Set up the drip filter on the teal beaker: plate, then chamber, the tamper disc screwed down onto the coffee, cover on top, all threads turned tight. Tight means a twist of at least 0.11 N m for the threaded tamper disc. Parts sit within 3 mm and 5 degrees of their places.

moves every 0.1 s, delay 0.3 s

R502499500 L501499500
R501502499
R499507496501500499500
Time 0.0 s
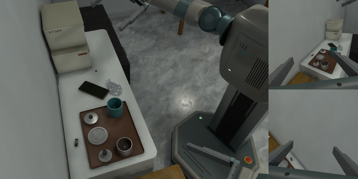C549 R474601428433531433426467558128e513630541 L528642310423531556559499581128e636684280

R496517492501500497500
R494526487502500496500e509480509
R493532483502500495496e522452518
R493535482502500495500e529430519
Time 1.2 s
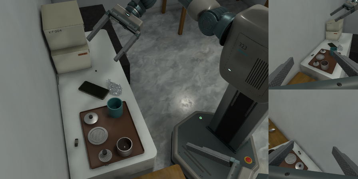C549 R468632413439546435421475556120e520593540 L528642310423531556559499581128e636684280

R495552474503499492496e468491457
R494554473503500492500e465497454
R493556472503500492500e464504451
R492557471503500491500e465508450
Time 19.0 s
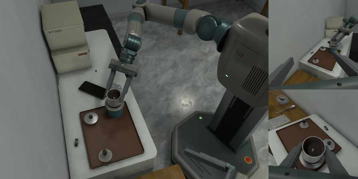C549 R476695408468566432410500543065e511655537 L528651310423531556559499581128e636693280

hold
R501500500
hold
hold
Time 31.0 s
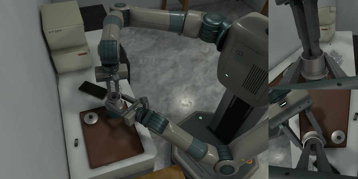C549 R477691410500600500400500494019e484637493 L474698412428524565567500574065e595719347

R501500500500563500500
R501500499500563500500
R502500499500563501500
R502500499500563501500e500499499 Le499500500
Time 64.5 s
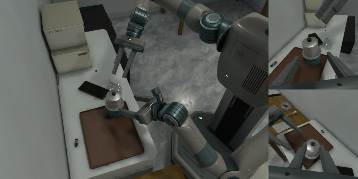C549 R483668422467565432410500544040e523631550 L492690398437553557567500574088e592710331

hold
hold
hold
hold
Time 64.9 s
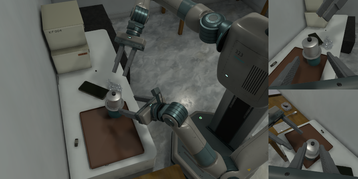C549 R483667422467566432410500544040e524631550 L492690398437553557567500574088e591710331

hold
hold
hold
hold
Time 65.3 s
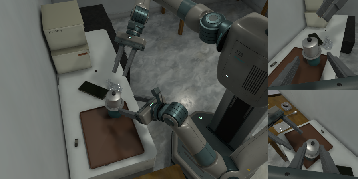C549 R483667422467566432410500544040e524631550 L492690398437553557567500574088e591710331

done
